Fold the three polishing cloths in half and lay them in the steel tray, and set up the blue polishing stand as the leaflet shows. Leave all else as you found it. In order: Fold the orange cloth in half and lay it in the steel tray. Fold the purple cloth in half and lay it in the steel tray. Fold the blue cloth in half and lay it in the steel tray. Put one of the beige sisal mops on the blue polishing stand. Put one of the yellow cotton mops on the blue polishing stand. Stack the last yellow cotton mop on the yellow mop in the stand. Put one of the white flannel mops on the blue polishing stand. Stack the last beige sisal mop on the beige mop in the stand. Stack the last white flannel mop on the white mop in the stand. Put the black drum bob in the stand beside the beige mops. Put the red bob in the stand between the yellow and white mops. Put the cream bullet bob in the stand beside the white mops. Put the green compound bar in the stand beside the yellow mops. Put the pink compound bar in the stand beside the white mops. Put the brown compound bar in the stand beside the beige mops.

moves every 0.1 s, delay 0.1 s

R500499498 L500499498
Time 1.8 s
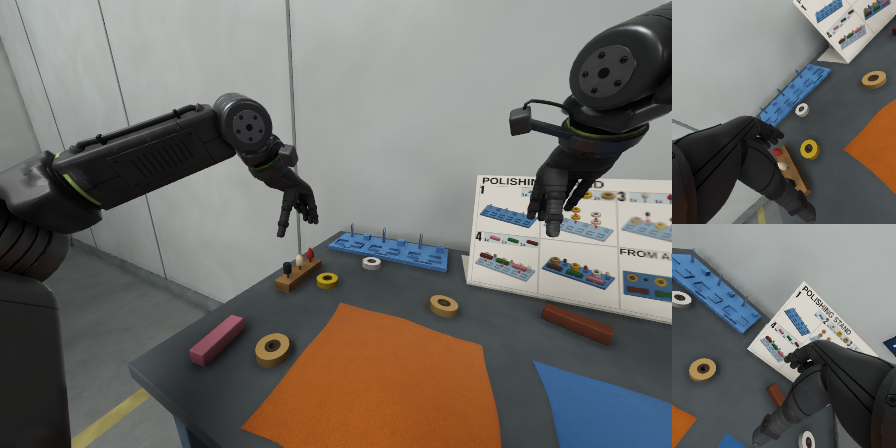C517 R574525331500600500550500587080t513490603i518589604m503590605r489590602l476588586e572503238 L478535355500600500450500413081t513510603i518411604m503410605r489410602l476412586e409523299 E530516

E491503
E467512
E434525
R501500499 L501499499 E401537
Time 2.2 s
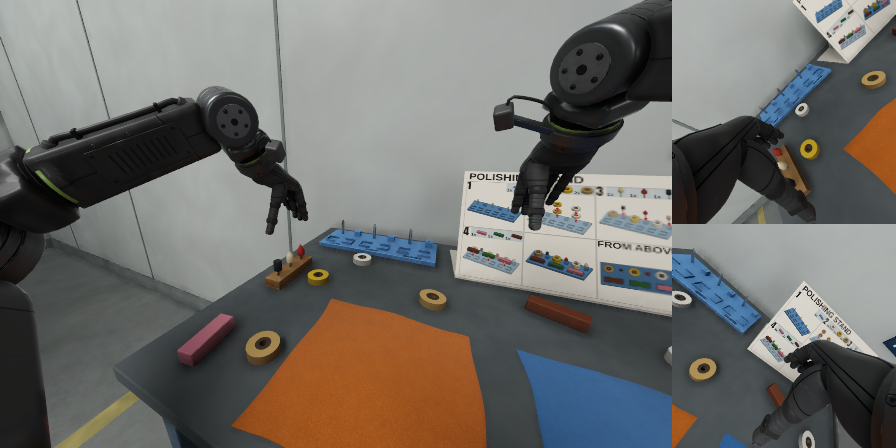C518 R566525336500600500543500590080t513490603i518589604m503590605r489590602l476588586e571502243 L469534353500600500457500410081t513510603i518411604m503410605r489410602l476412586e404522293 E526518

E377545
E368548
E375546
E398538
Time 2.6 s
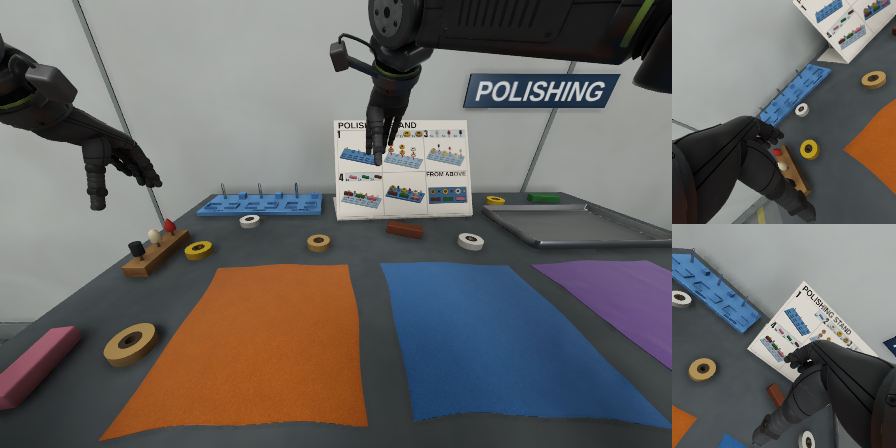C529 R505520355500600500494500600080t513490603i518589604m503590605r489590602l476588586e553498276 L412530324500600500506500400081t513510603i518411604m503410605r489410602l476412586e383518239 E497529

E432525
hold
hold
hold
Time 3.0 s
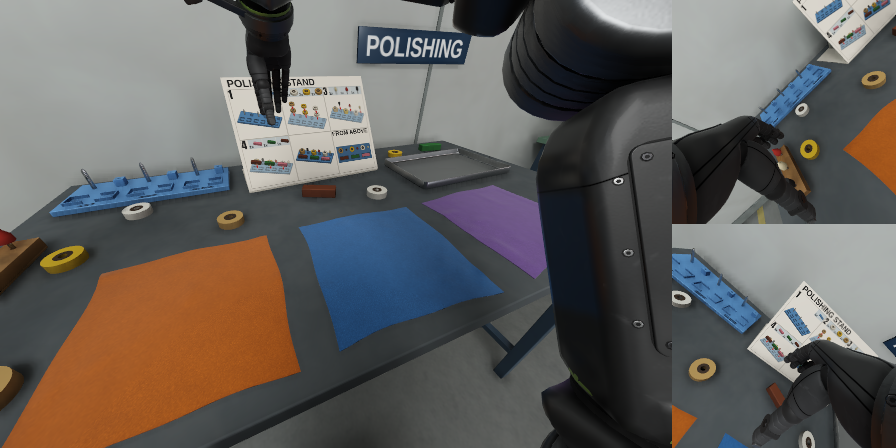C535 R467518352500600500466500594080t513490603i518589604m503590605r489590602l476588586e537495291 L387527295500600500534500406081t513510603i518411604m503410605r489410602l476412586e385515206 E480535

hold
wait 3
E507512
E523539
E543573
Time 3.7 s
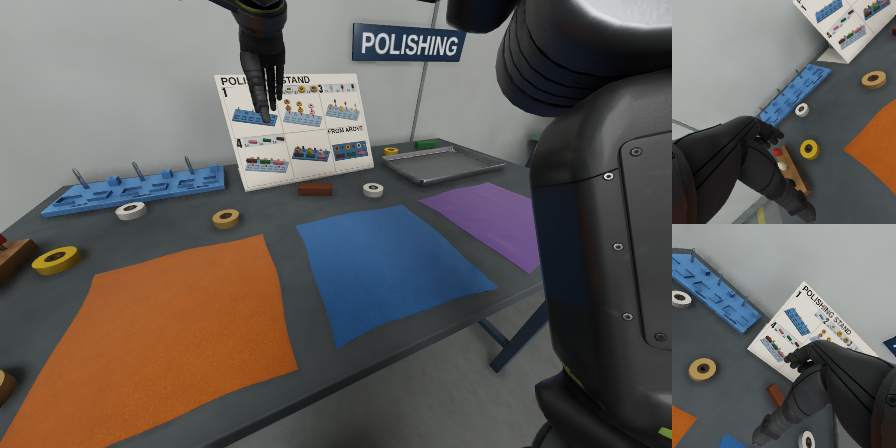C536 R467518352500600500465500594080t513490603i518589604m503590605r489590602l476588586e536495291 L387527294500600500535500406081t513510603i518411604m503410605r489410602l476412586e385515205 E480535

E559599
E564608
E557596
E539565
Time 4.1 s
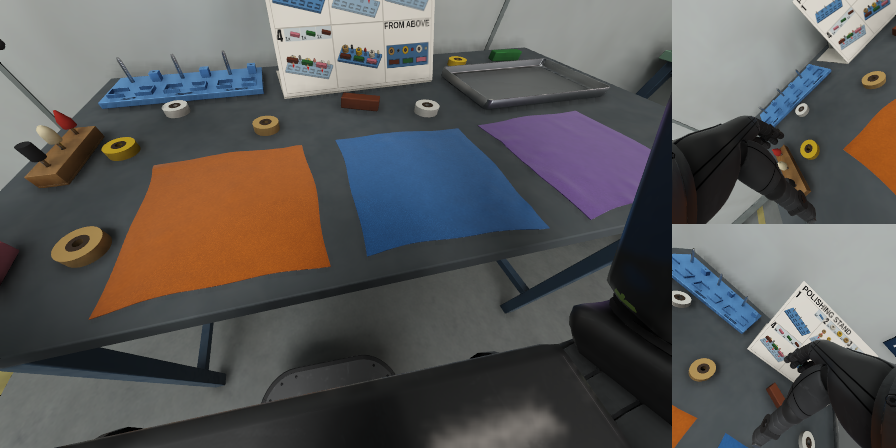C556 R493510359500600500486500599080t513490603i518589604m503590605r489590602l476588586e549487285 L403519320500600500514500401081t513510603i518411604m503410605r489410602l476412586e383507233 E492556

hold
hold
hold
hold
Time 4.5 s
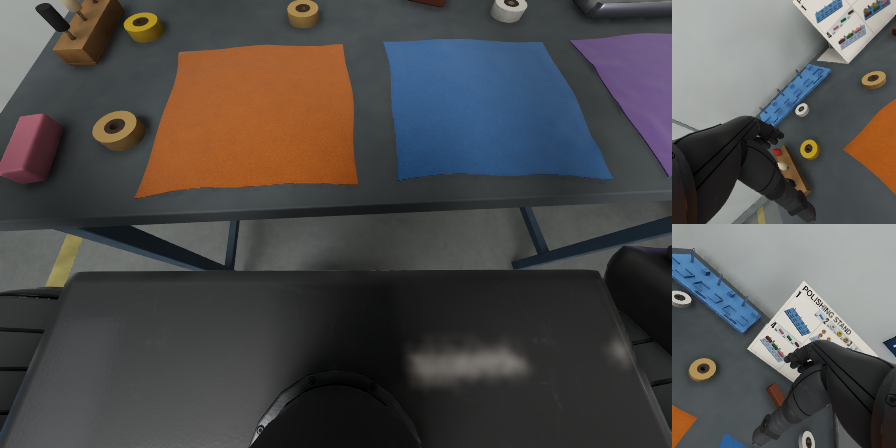C569 R511506362500600500499500600080t513490603i518589604m503590605r489590602l476588586e556483281 L416515335500600500501500400081t513510603i518411604m503410605r489410602l476412586e384503252 E500568

hold
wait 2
E500486
E500460
E500431
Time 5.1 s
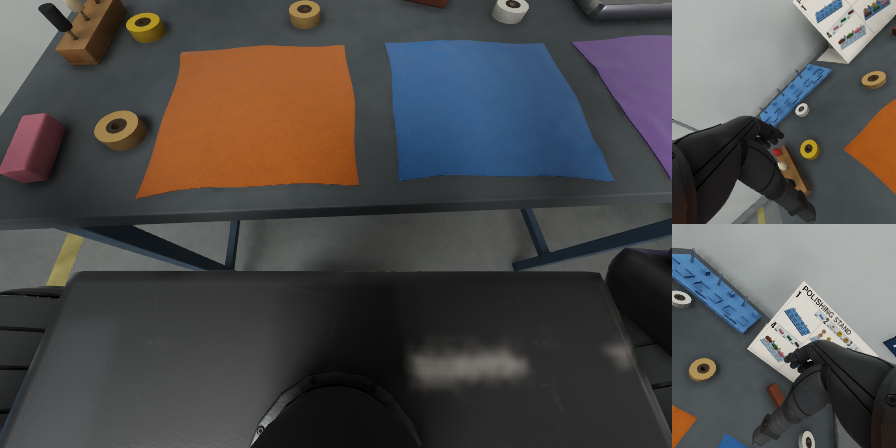C567 R511506362500600500499500600080t513490603i518589604m503590605r489590602l476588586e556484281 L416516335500600500501500400081t513510603i518411604m503410605r489410602l476412586e384504252 E500567

E500415
E500421
E500446
hold
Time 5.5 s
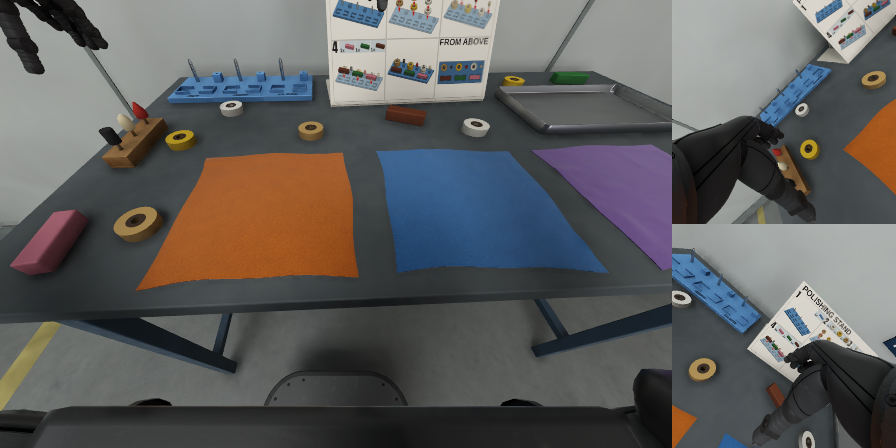C549 R511513357500600500499500600080t513490603i518589604m503590605r489590602l476588586e556490276 L416522330500600500501500400081t513510603i518411604m503410605r489410602l476412586e384510247 E500549

hold
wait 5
L501500499
hold
Re502496500 Le498498500
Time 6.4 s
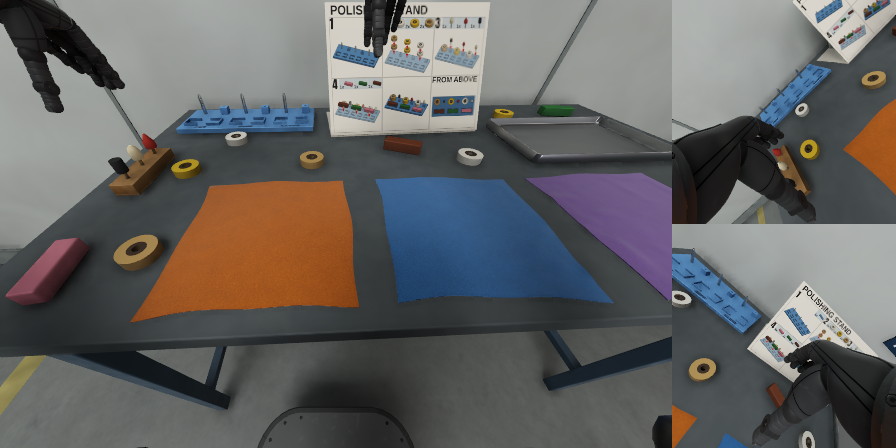C545 R511514357500600500499500600080t513490603i518589604m503590605r489590602l476588586e556491275 L416523329500600500501500400081t513510603i518411604m503410605r489410602l476412586e384511246 E500545

hold
Re504491500 Le497495500
R501500499e504490500 Le496495500
Re504487500 Le496493500
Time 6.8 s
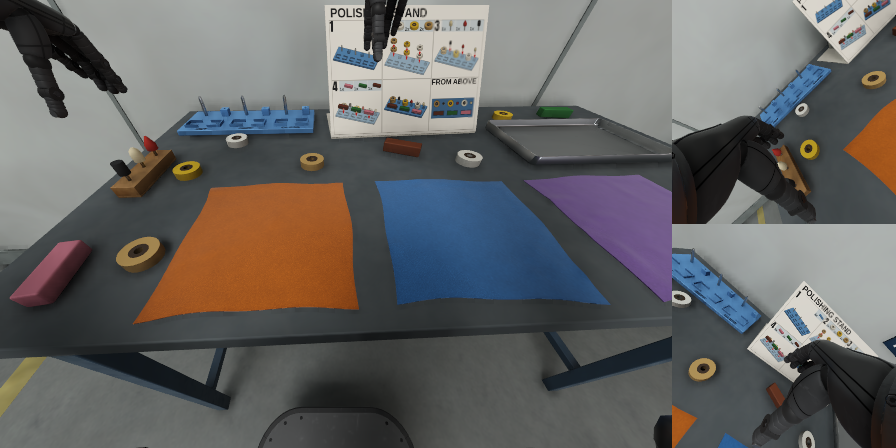C545 R511515357500600500499500600080t513490603i518589604m503590605r489590602l476588586e556491275 L416525329500600500501500400081t513510603i518411604m503410605r489410602l476412586e383512246 E500545

Re504487500 Le495493499
Re505486500 Le495492499
Re505484500 Le495491499
Re505482501 Le494491500
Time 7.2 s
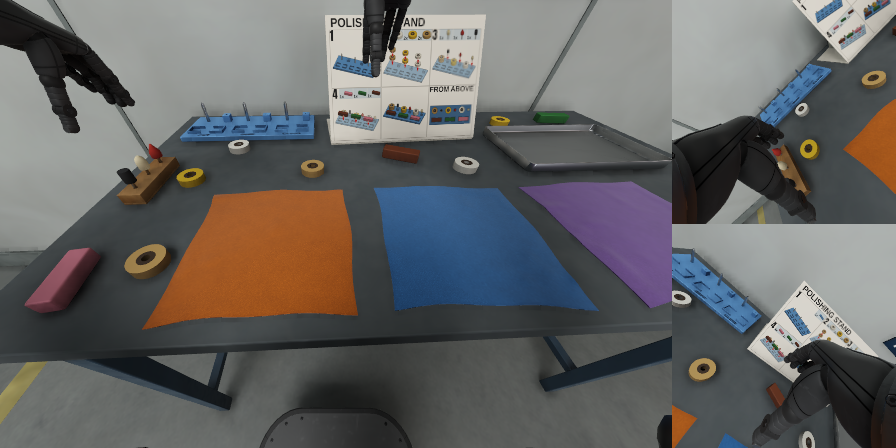C545 R511520357500600500499500600080t513490603i518589604m503590605r489590602l476588586e558491275 L416530329500600500501500400081t513510603i518411604m503410605r489410602l476412586e382515246 E500545

Re505481501 Le494490500
Re505480501 L501500499e494489500
Re504479501 Le494488499
Re504478502 Le494488499
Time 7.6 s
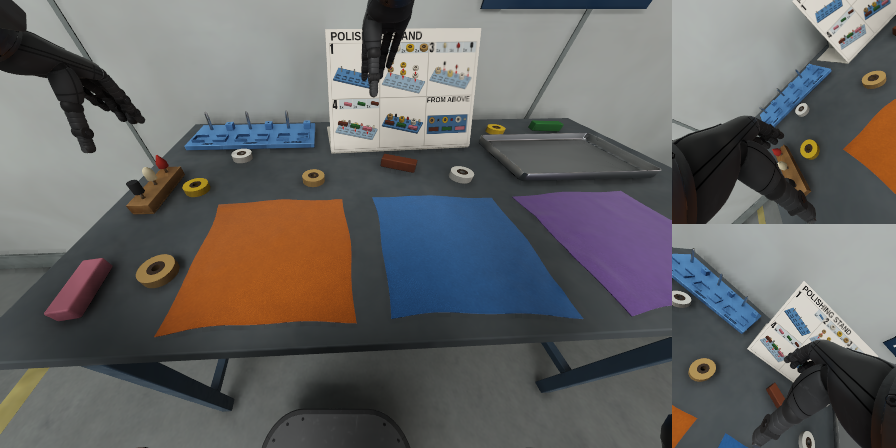C545 R511527357500600500499500600080t513490603i518589604m503590605r489590602l476588586e560492275 L416537329500600500501500400081t513510603i518411604m503410605r489410602l476412586e380518245 E500545

R501500498e503477502 Le494487500
Re503477503 Le494487500
Re502477503 Le494487500
Re502477504 Le494488500
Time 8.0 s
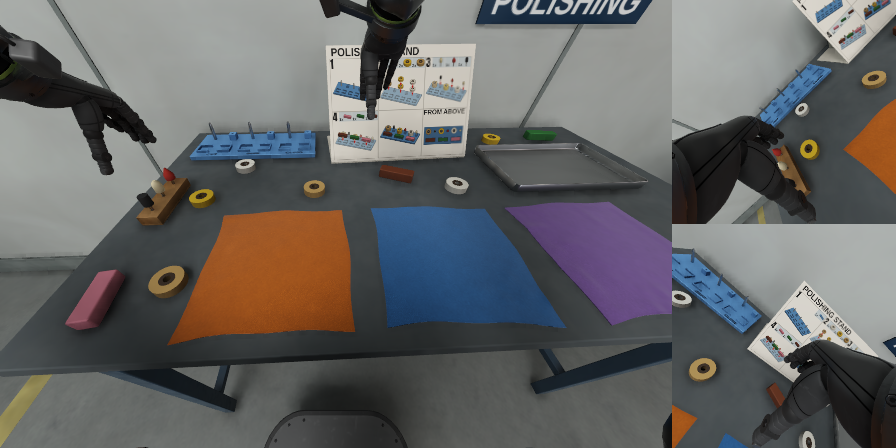C545 R511536356500600500499500600080t513490603i518589604m503590605r489590602l476588586e561492275 L416545329500600500501500400081t513510603i518411604m503410605r489410602l476412586e377522245 E500545

Re501477504 Le494487500
Re500477504 Le495487500
Re499478505 Le495487500
R501500499e498478505 Le496487500
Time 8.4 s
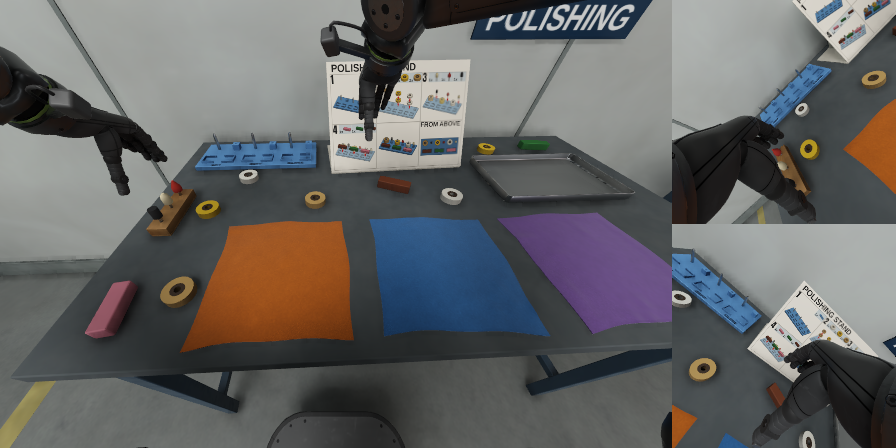C545 R511545356500600500499500600080t513490603i518589604m503590605r489590602l476588586e562493276 L416554329500600500501500400081t513510603i518411604m503410605r489410602l476412586e375527245 E500545

Re498478505 Le496486500
Re497478505 Le496486501
Re497478505 Le496486501
Re496478506 Le497486501
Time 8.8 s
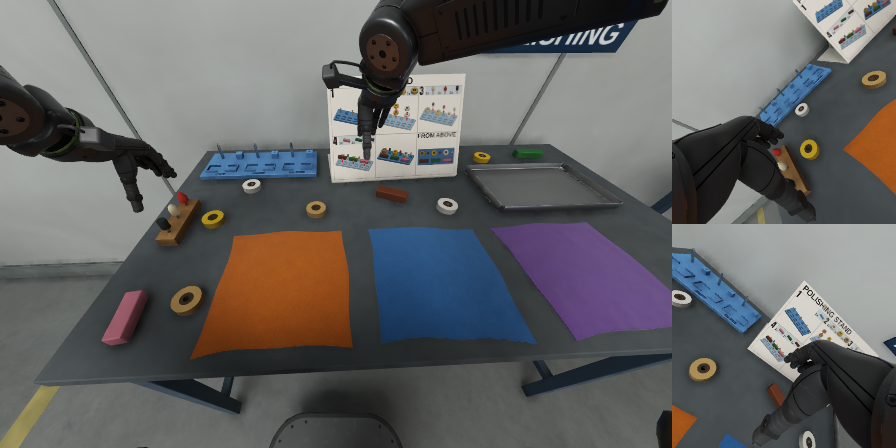C545 R511554357500600500499500600080t513490603i518589604m503590605r489590602l476588586e561494277 L416563329500600500501500400081t513510603i518411604m503410605r489410602l476412586e374531245 E500545

Re496478506 Le497485501
R501499499e495478506 Le497486501
Re494478507 Le497486501
Re493478507 Le497486501
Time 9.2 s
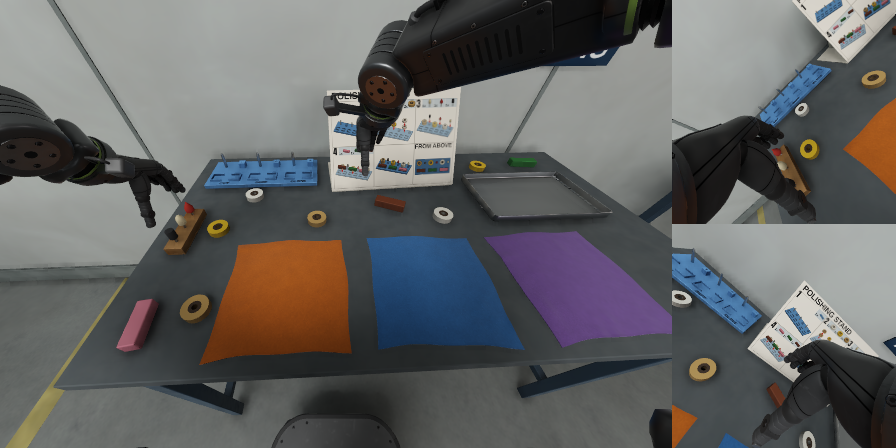C545 R511562357500600500499500600080t513490603i518589604m503590605r489590602l476588586e560495279 L416572329500600500501500400081t513510603i518411604m503410605r489410602l476412586e372535245 E500545

Re492478507 Le497486502
Re492479507 Le498485502
Re492480508 Le498485502
Re494481509 Le498484502
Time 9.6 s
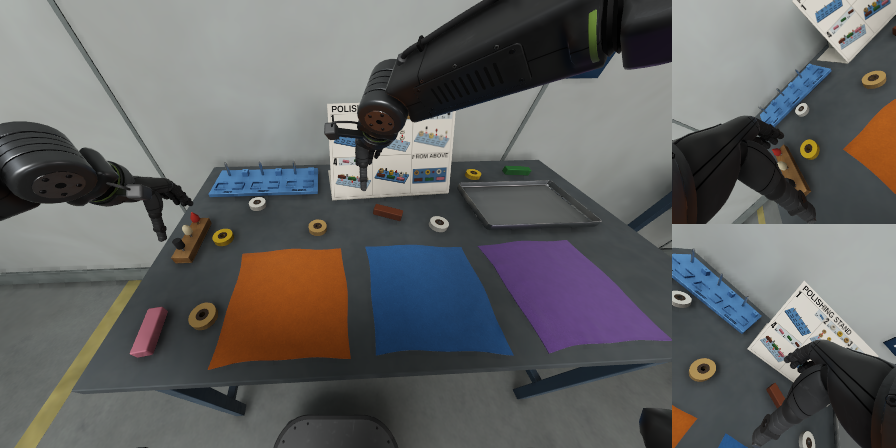C545 R511571357500600500499500600080t513490603i518589604m503590605r489590602l476588586e557496281 L416581329500600500501500400081t513510603i518411604m503410605r489410602l476412586e371540245 E500545

Re496482510 Le499483502
Re498485511 Le499483502
Re499488510 Le499485502
R501498499e500491509 L501498499e500487502
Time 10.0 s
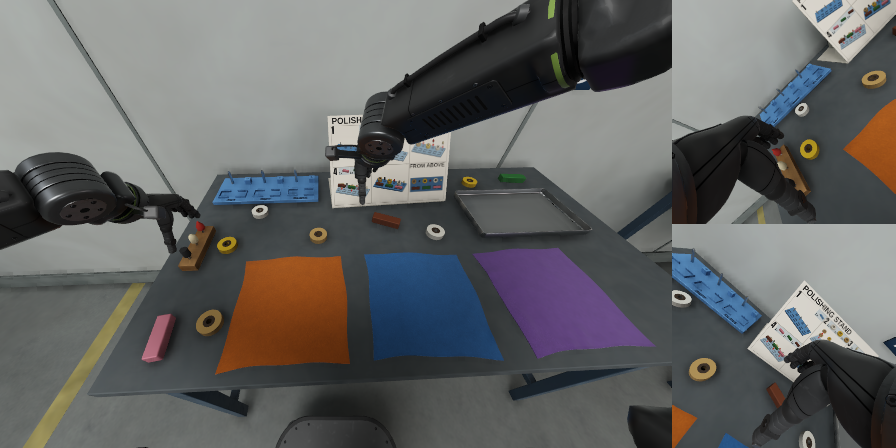C545 R511580356500600500499500600080t513490603i518589604m503590605r489590602l476588586e556498284 L416590329500600500501500400081t513510603i518411604m503410605r489410602l476412586e371543245 E500545

Re500493508 Le500489502
Re501494507 Le500490502
hold
Re500496505 Le500491502
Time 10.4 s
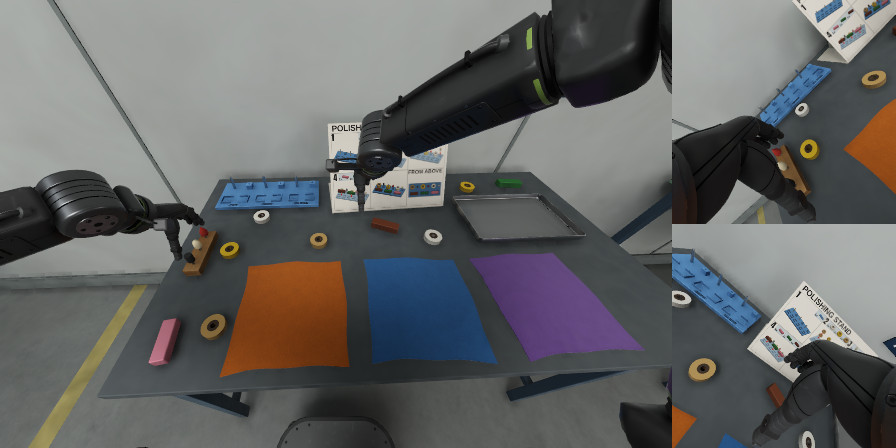C545 R511586357500600500499500600080t513490603i518589604m503590605r489590602l476588586e556501287 L416595329500600500501500400081t513510603i518411604m503410605r489410602l476412586e371545246 E500545

hold
Re500497504 Le500492502
hold
hold
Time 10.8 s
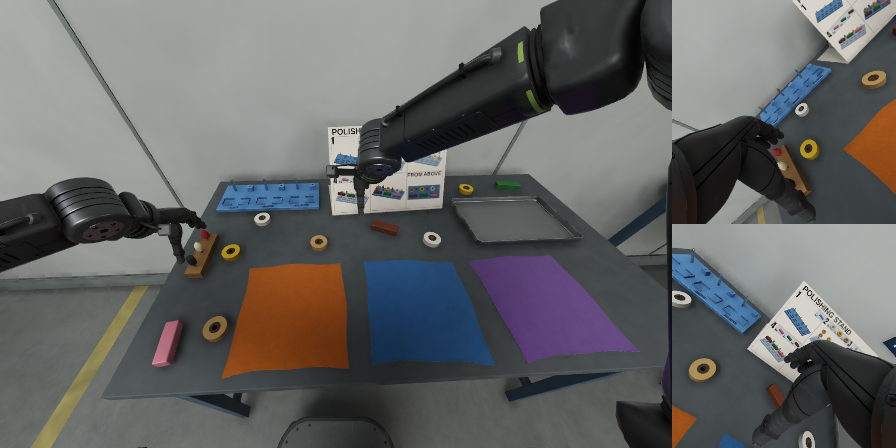C545 R511588357500600500499500600080t513490603i518589604m503590605r489590602l476588586e556502288 L416598329500600500501500400081t513510603i518411604m503410605r489410602l476412586e371545246 E500545

hold
R499506490t500501500i500499500m500499500r500499500l500499500e502502502 L506503495t500499500i500501500m500501500r500501500l500501500
R496513481500499500500t500506501i500494501m500493500r500493500l500495503e505505505 L511508490500499500500t500494501i500506501m500507500r500507500l500505503e500505502
R492523469t500511501i500488501m500488500r500488500l500492504e511511509 L518516484t500489501i500511501m500512500r500512500l500508504e500508504
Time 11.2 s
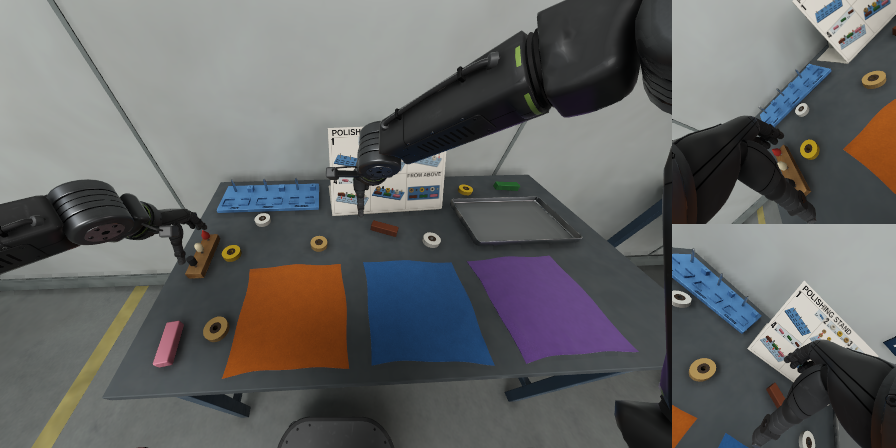C545 R511589356500600500499500600080t513490603i518589604m503589605r489590602l476587586e556502288 L417598329500600500501500400081t513510603i518411604m503411605r489410602l476413586e371545246 E500545

R489529462500498500500t500508501i500493501m500488500r500488500e517519515 L523521481500498500500t500492501i500507501m500512500r500512500e500509506
R488533457t500506500i500495500m500495500r500495500e520528520 L526524479t500494500i500505500m500505500r500505500l501506503e501508510
R487534456500498501500t500501500i500499500m500501500r500497500l500498501e521536524 L528524479500498500500t500499500i500501500m500499500r500503500l500502501e502507513
R487535456500498501500t500510501i500495500m500499500r500499500l500498501e517541525 L528525478t500490500i500505500m500501500l500502501e503507515
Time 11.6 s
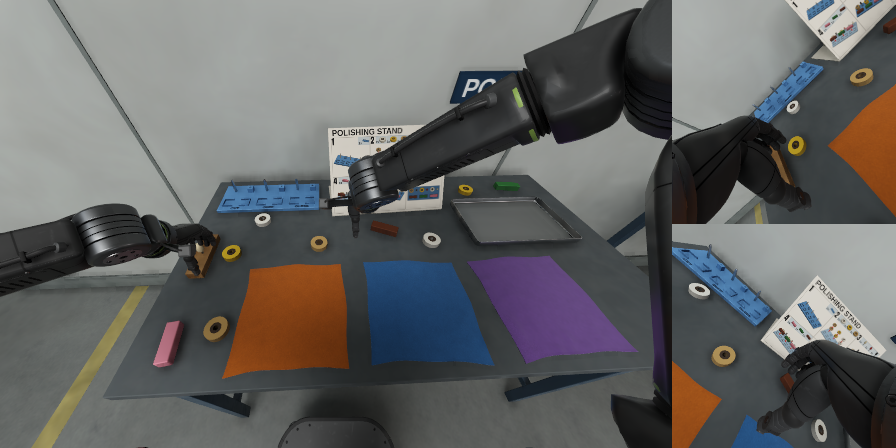C545 R508599344501600500497500600065t513500605i518579606m503577605r490577602l476580590e561508293 L424605324500600500503500400066t513500605i518421606m503423605r490423602l477420590e371549248 E500545

R487535456500498501500t500502500i500499500m500498500e505537522 L527525478500498500500t500498500i500501500m500502500e504508517
R487535456500498500500t500506500i500498500m500498500e493532519 L526524478t500493500i500503500e505510519
R487535455500498500500t501515499i500493500m500495500e490535519 L525524479500498500500t500502500i500501500e506511522
R487536456500498500500t500498500i500500499m500499500e491544520 L522522483e507510523
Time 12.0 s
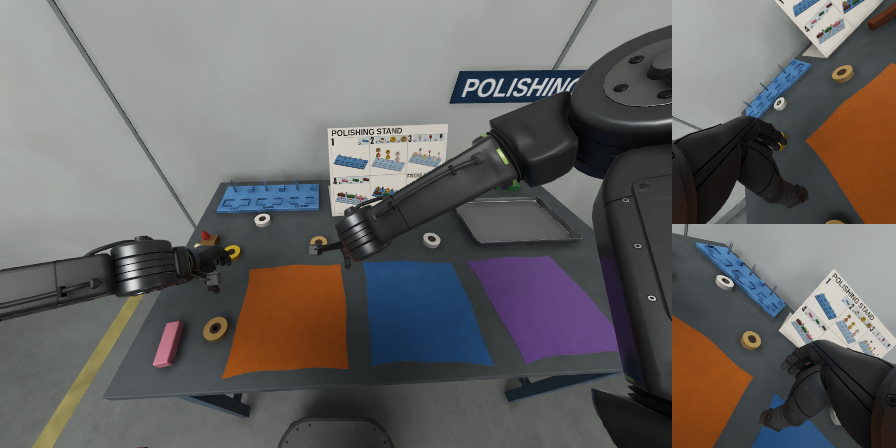C545 R503611329500600500495500600058t513505605i518576606m503576605r490576602l476578591e563520300 L432615316499600500505500400058t513495605i518424606m503424605r490424602l476422591e372551253 E500545

R489536460500498501500i500502500e492549519 L515515490
R493526473i500504500e494536513 Lt500502500i500499500
R497513486e496519506
R499503494
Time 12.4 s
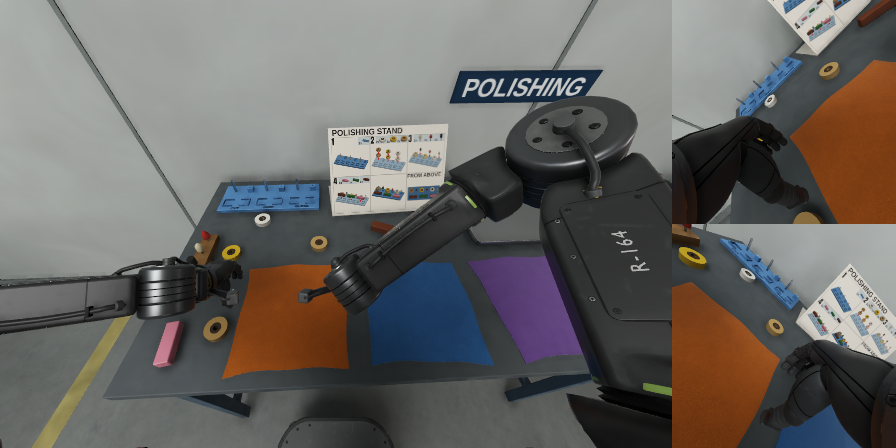C545 R499623316500600501493499600058t513505605i518576605m503575605r490576602l476578591e560535306 L438620312500600500506500400059t513496605i518425606m503424605r490424602l476422591e374554259 E500545

hold
hold
hold
hold
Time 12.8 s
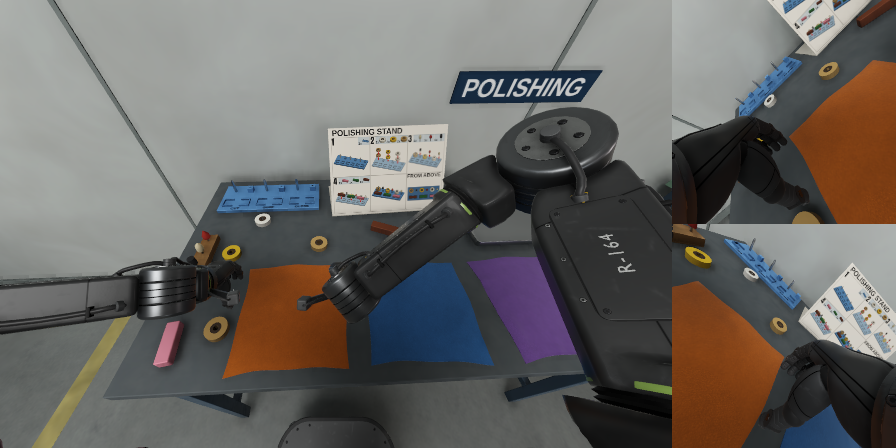C545 R498624315500600500493500600059t513503605i518576605m503575605r490576602l476578591e560536307 L438621313500600500506500400060t513497605i518424606m503424605r490424602l476422591e374554259 E500545

R502499499
R502499499 L502499499
hold
hold
L501499499
